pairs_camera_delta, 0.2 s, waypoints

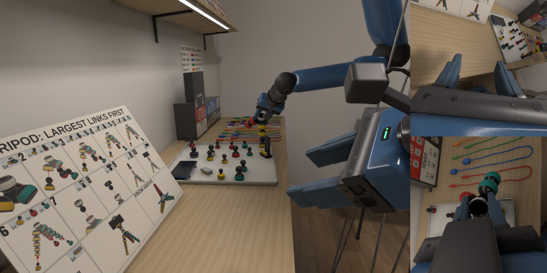R 234 -83 1045, -17 43 89, 95 30 4, 33. L 136 50 320, -43 32 84, 55 -64 53, 60. Base. Camera 1167, -8 -96 -26

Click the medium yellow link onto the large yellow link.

R: position x=+1 y=+15 z=+4 rotation rx=+0.2 ry=-0.1 rz=+0.1 grip=-33 | L: position x=+0 y=+0 z=+0 | base forward=+0 left=+0 turn_left=+0.0
